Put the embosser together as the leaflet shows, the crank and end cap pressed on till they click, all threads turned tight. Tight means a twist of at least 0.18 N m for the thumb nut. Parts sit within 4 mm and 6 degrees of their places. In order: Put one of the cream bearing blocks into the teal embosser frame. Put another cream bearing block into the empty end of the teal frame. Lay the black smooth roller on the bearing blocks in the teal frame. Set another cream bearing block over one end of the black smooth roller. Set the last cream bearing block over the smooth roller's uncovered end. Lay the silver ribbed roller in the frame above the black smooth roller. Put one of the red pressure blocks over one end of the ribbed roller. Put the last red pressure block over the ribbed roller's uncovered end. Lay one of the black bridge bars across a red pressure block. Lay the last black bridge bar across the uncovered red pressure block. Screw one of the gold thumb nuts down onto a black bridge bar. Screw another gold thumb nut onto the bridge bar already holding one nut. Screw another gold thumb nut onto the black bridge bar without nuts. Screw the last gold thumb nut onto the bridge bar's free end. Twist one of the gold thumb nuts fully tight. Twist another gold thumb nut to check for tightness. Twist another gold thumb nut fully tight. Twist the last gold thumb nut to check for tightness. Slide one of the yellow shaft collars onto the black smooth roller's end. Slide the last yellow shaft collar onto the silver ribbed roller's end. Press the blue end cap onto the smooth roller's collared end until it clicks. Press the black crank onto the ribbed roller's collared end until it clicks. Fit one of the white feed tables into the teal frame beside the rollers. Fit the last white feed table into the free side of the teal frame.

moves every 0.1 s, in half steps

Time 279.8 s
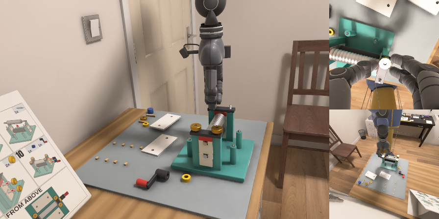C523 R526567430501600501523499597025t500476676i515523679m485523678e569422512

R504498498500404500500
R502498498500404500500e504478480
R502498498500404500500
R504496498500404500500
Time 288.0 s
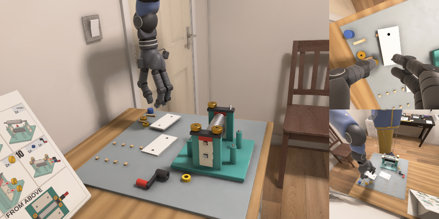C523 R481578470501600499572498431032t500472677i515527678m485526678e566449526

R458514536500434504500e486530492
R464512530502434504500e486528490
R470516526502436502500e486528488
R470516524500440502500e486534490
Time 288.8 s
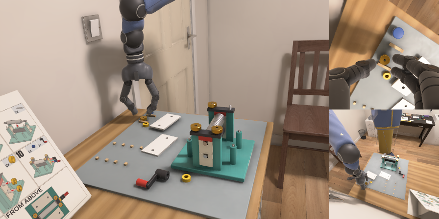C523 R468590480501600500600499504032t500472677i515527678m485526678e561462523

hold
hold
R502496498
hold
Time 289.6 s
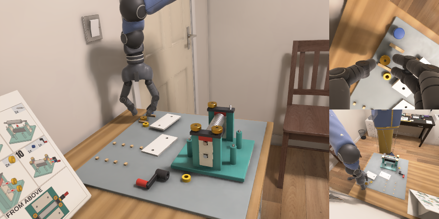C523 R468590480500600500600500504032t500472677i515527678m485526678e561463523

R502520496t500502500i500498500m500499500
R502542496498500502500t500506500i500495500m500496500
R502534498i500495500
Rt500506500i500495500m500496500
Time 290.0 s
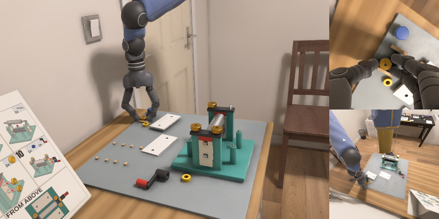C523 R468596480499600499600501504023t500477677i515523678m485523678e560466524

Rt500505500i500495500m500496500
Rt500506500i500495500m500496500
Rt500501500i500494500m500496500
Rt500502499i500498499m500499500
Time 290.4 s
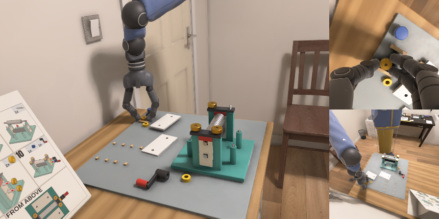C523 R468596480500600499600500504018t500480677i515521679m485521678e560466524

R502500498500500500500t500506498i500495498m500497499
Rt500511496i500493497m500494498
R502492498t500513495i500491497m500491497
R504460496500496500500i500491497
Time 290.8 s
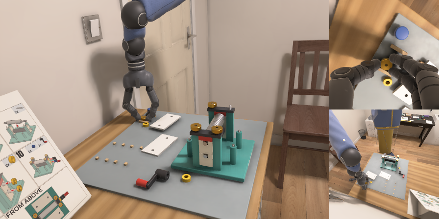C523 R468595480500600499600500504015t500482676i515520678m485520678e560466524

R508424492500488500500m500490497
R526408478500478500500i500491497
R546414464500470500500e516442506
R558436454500456500500
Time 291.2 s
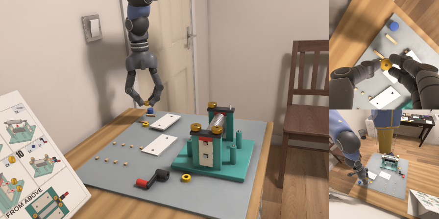C523 R473580476499600499598501519015t500482676i515519678m485520678e564455526

R566456448502442500500
R574468442502442498500
R582470436500448498500
R586470432500452498500
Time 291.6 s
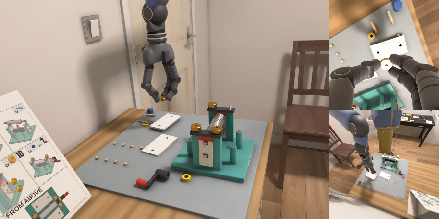C523 R491571462499600500580501560015t500482676i515519678m485520678e568445528

R588468430500452498500e510466496
R588470430500452498500e506468490
R586468432500454498500e506468490
R586470432500454498500e504470486
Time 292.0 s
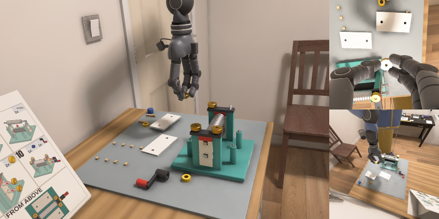C523 R509565447499600500554500584015t500482676i515519678m485520678e571437527

R586468430498452498500e504470484
R588470430498452496500
R586468432500452498500
R578476438500448498500
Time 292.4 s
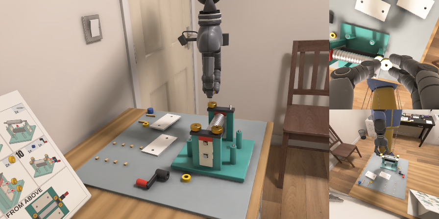C523 R527559433499600500520500598015t500482676i515519678m485520678e572429523

R568484444500446498500
R554510456500456498500e488496476
R540532468500470498500e482512480
R522528484498486498500e488516492
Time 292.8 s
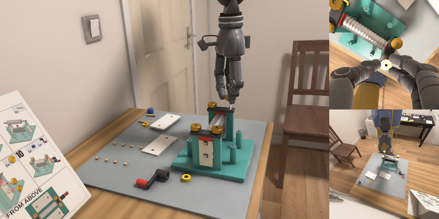C523 R537563425500600500491500600015t500482676i515519678m485520678e569427517

Re496510502
R502496498
hold
hold
hold
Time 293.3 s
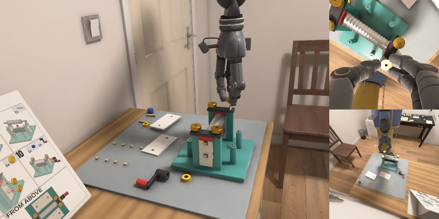C523 R538563425500600499491501600015t500482676i515519678m485520678e569428517

hold
R502496498
Rm500489496
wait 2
R502506496502498500500
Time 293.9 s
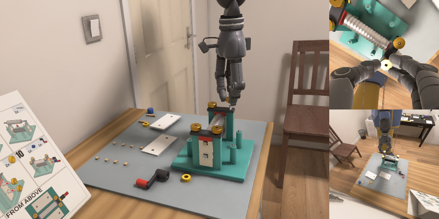C523 R537563425500600500491500600015t500482676i515519678m485520678e569428517

R502514496
R502516496
R502512498
R502508498
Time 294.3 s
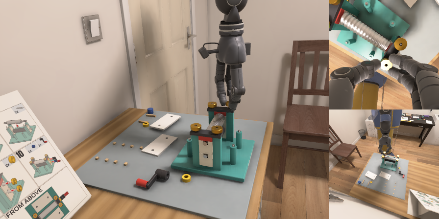C523 R537566424500600500490500599015t500482676i515519678m485520678e567430516

hold
hold
hold
R500496496500540500500
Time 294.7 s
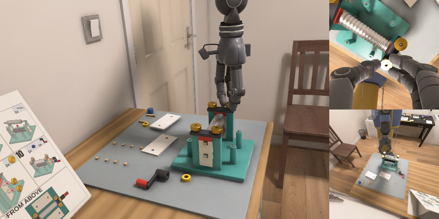C523 R537567425500600500493500600015t500482676i515519678m485520678e567430516

R498496496500582500500
R498496498500598502500e498522512
R500496498500598502500
R500496498500598500500
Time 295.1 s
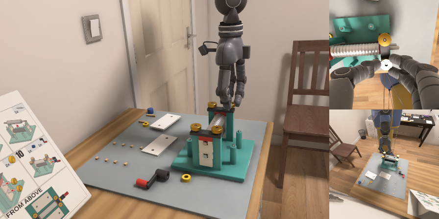C523 R537567425500600500560500580015t500482676i515519678m485520678e567434518

R500496498500598500500e496524512
R500496500500598500500
R502496498500598500500e498522512
R502496498500598500500
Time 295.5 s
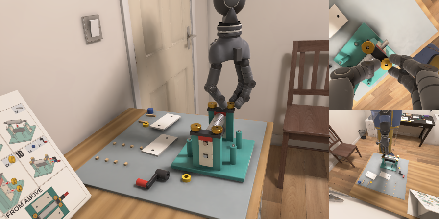C523 R536567425500600500596500528015t500482676i515519678m485520678e566439520

R502496498500598500500e500518512
R504496498500598500500
R504496498500598500500
R504498498500598500500e498524510
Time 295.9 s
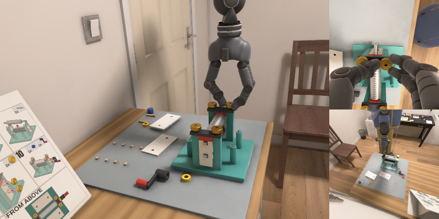C523 R537567426500600500586500449015t500482676i515519678m485519678e566443523

R504496498500600500500i500493498
R504496496500598500500e500518510
R504498496500598500500
R504496496500598500500
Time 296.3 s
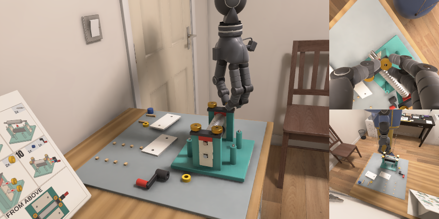C523 R537567426500600500538500408015t500481677i515519678m485519678e566446524

R504496494500598500500e498518506
R504498494500598500500
R504498494500596500500e498518504
R504496494500596500500
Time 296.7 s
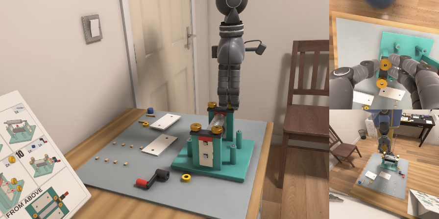C523 R538567426500600500467500406015t500481677i515518678m485518677e565450525

R504496494500594500500e498518504
R504498494500592500500
R502498494500566502500
R502496494500528502500
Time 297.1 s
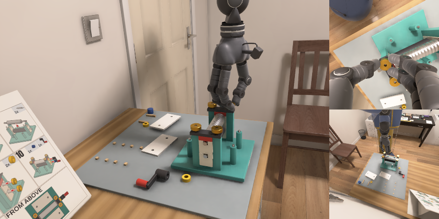C523 R538567426499600500417500444015t500481677i515518678m485518678e564453526

R502496496500506500500
hold
R502498498
hold
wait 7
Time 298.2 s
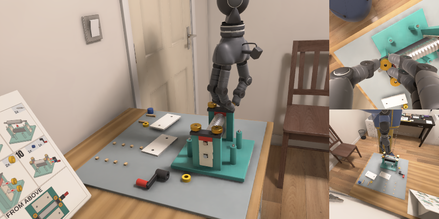C523 R538567426500600500417500445015t500481677i515518678m485519678e564453526

Rt500508497i500497499m500494498e502494500
R502496496t500501500i500499500m500499500e502486496
R502496494t500499500i500501500m500501500e504478498
R502498496500492500500t500498500i500502500m500502500e504478496
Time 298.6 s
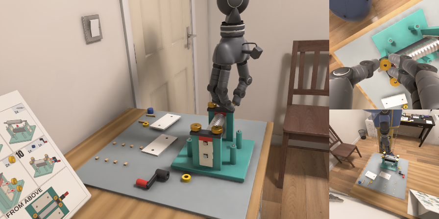C523 R538567426500600500417500445017t500479677i515518678m485520678e565450525

R502498496500458500500t500497500i500504500m500504500e504482498
R502498498500422500500
R500498498500406500500e504488502
R500496498500402500500m500499500
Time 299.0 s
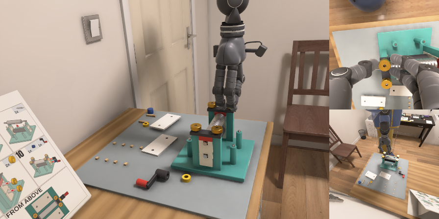C523 R538567426500600500445500417024t500476677i515522678m485523678e565446524

R500496498500402500500e504486500
R502498498500402500500t500500499
R502498498500402500500e502486494
R500498498500404500500
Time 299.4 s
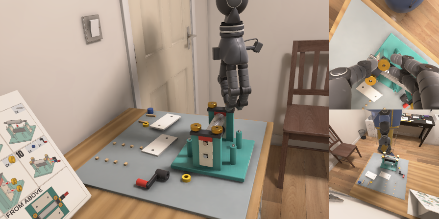C523 R538567426500600500524500403024t500475677i515522678m485522678e566442522

R500496498500404500500
R502498498500402500500t500501500e504484496
R500498496500404502500
R500496496500408502500t500502500
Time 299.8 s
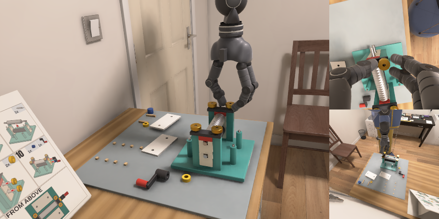C523 R538567426500600500577500437024t500475677i515522678m485522678e566438521

R502496496500410500500e500502502
R502498496500408500500
R502498496500404500500
R502498496500402500500
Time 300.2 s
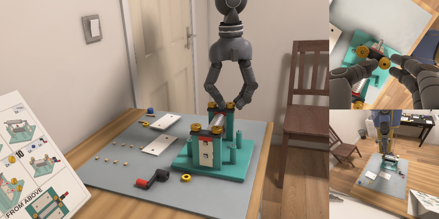C523 R537567425500600500600500501023t500476677i515522678m485522678e566437520

R504498496500402500500t500501499e502484492
R504498498500402500500
R502496498500404502500t500499500e504482490
R502496498500404502500
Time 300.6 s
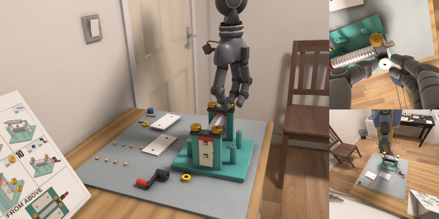C523 R538567425500600500573500568023t500477676i515522678m485522678e567433517

R502496498500402500500
R504498498500402500500m500501500e504482490
R502498498500404500500
R502496498500432500500
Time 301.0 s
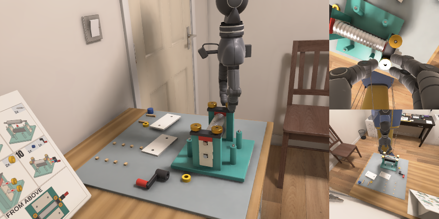C523 R538567425500600500500500600024t500476677i515522678m485522678e568428515

R502496498500470500500
Ri500501500
hold
Rt500501500i500498500m500499500
Rt500505500i500495500m500495500
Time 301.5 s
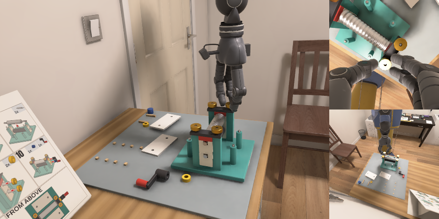C523 R538567425500600500487500599024t500476677i515523678m485523678e568428515

R502498498500502500500i500495500
Rt500505500i500495500m500495500
R502498498500504500500t500501500i500499500m500499500
R502498498500530500500t500506498i500496499m500497499
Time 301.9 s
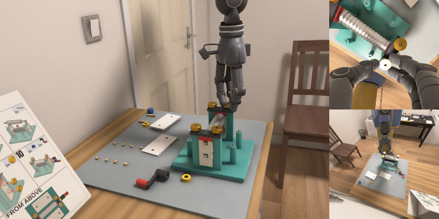C523 R538567425500600500488500599018t500479677i515519679m485519678e568428515

R502498498500568500500t500510496i500493497m500493497e496518506
R502498498502592500500t500512495i500491496m500491496
R502498498502598500500m500492497e494522508
R502498498500598500500t500512495i500491497m500491497
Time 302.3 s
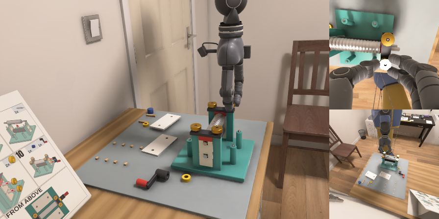C523 R537567425500600501547499588015t500480676i515518678m485518677e567431516

R502496498500598502500e498522514
R504496498500598500500
R504498498500598500500e496522512
R504498498500598500500
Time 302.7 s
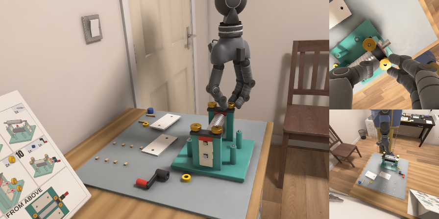C523 R537567425500600500591500542015t500480676i515518678m485517677e567436519

R504496498500598500500
R504496498500596500500e498522510
R504498496500596500500
R504496496500598500500e498520508
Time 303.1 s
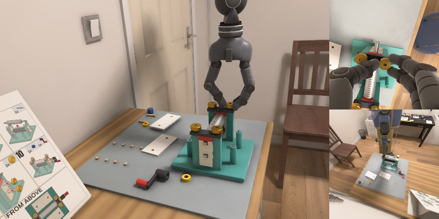C523 R537567426500600500593500462015t500479676i515517678m485517677e566440521

R504496496500598498500m500493498
R504496496500598498500
R504496496500598500500e498520510
R504496496500598500500
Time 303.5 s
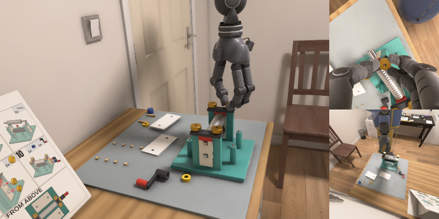C523 R537567426500600500551500414015t500479676i515517678m485517678e566444523

R504496494500598500500e498518506
R504496494500598500500
R504496494500596500500e498520506
R504496494500596500500
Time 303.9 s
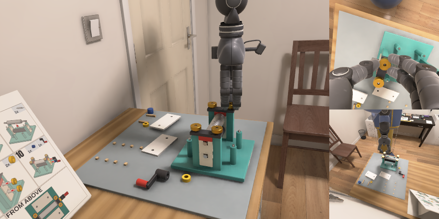C523 R538567426500600500471500404015t500479676i515517678m485517678e565447524

R504496494500598500500e498520506
R502496494500598500500
R502496494500572500500e500512506
R502496494500532502500
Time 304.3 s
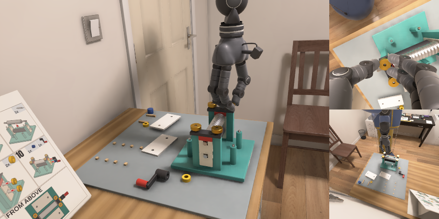C523 R538567426500600500418500443015t500479676i515517678m485517678e565451525

hold
R502496496500500500500
hold
Ri500494498
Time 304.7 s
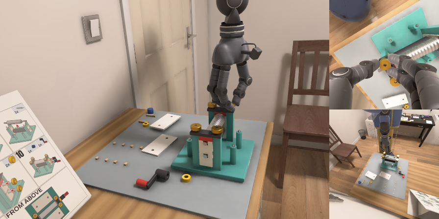C523 R538567426500600501416500446015t500479676i515517678m485517678e565450525

Rt500506498i500497499m500497499
Rt500499500i500501500m500501500e502488498
R502496494500496500500t500498500i500501500m500502500e504476496
Rt500497500i500502500m500503500e506476496
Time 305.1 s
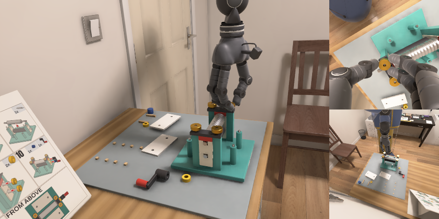C523 R538567425500600501417500445019t500477677i515518678m485519678e565447524

R502498498500472500500t500498500i500503500e504482496
R500496500500434500500m500502500
R500496500500410500500e504486498
R502498498500404500500
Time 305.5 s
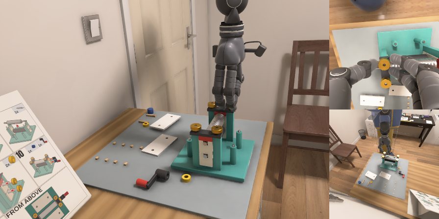C523 R538567426500600500454500411023t500475677i515521678m485521678e565443522

R502498498500402500500t500501500i500501500m500501500e504484498
R500498498500402500500
R500496498500402500500i500501500e504484496
R502498498500404500500
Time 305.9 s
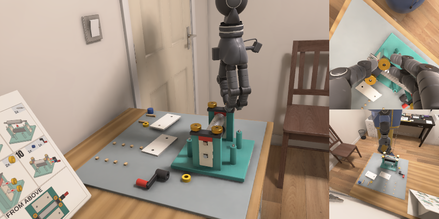C523 R538567426500600500526500403024t500476677i515522678m485522678e566439521

R500496496500404500500
R500498496500406500500t500501499
R502498498500410500500
R504498498500408500500
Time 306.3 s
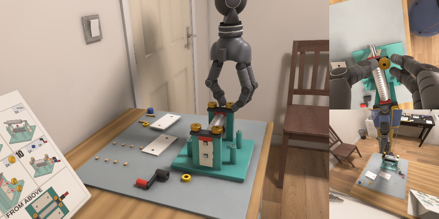C523 R537567426500600500582500442024t500476676i515522678m485522678e566437520

R502498496500404500500
R502496496500402500500e502486492
R502496496500402500500
R502496496500404502500e504482494
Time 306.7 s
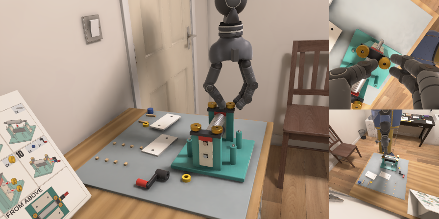C523 R537567425500600500599500512024t500476676i515522678m485522678e567434518

R502498498500404502500
R504498498500402500500e504482494
R504498498500402500500t500500501
R502496498500404500500i500501500
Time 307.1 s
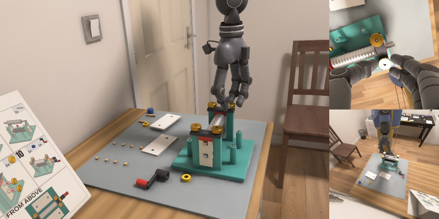C523 R538567425500600501566500576024t500476676i515522678m485522678e567429516

R504498498500402500500m500501500e504484492
R504498496500402500500
R504498496500404500500e504480488
R502498498500418500500t500499500
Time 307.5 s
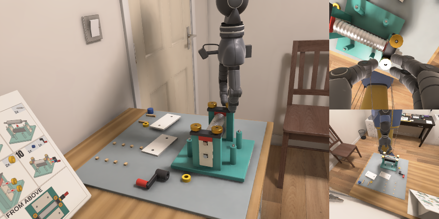C523 R538567425500600500507500600024t500476677i515523678m485523678e568425513

R502496500500454500500
hold
R502498498
hold
Rt500506500i500495500m500495500
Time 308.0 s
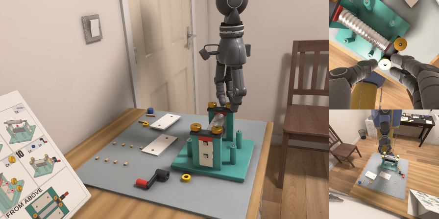C523 R538567425500600500487500599025t500475677i515523678m485523678e569424512

hold
Rt500506500i500495500m500495500
R502498498500502500500t500500499i500499500m500495500
R502498498500518500500t500504498i500498499m500498499
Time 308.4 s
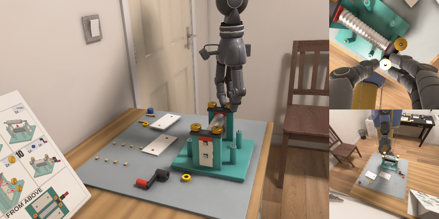C523 R538567425500600500488500599018t500479677i515520679m485519679e569424512

R502498498500554500500t500508497i500494498m500496498
R502498498500584500500t500513496i500492497m500493497e496520512
R502496498502596500500i500491497m500492497
R502496498502598500500t500513495i500491497m500492497
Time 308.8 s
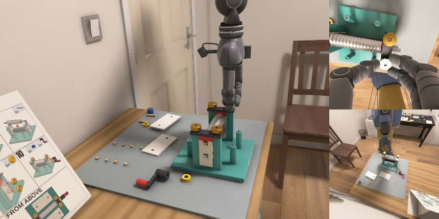C523 R537567425500600501541499591016t500480677i515519678m485518678e568427514

R502498500500598502500m500492497e496526516
R504496500500598502500
R504496500500596500500i500491497
R504498500500598498500e496522512
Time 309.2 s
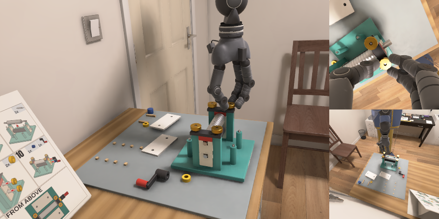C523 R537567425500600500591500541015t500480677i515518678m485517678e567432517

R504496498500598500500
R506496498502598500500
R506496498500598500500e498524512
R504496498500598500500
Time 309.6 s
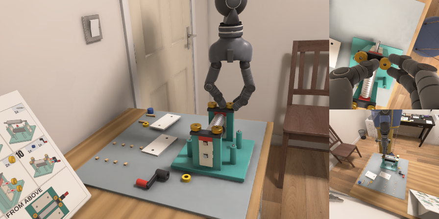C523 R537567426500600501597500477015t500479677i515518678m485517677e566436519

R506496498500598500500
R506496496500596500500e498520514
R506496496500596500500
R506496496500598500500e498520510
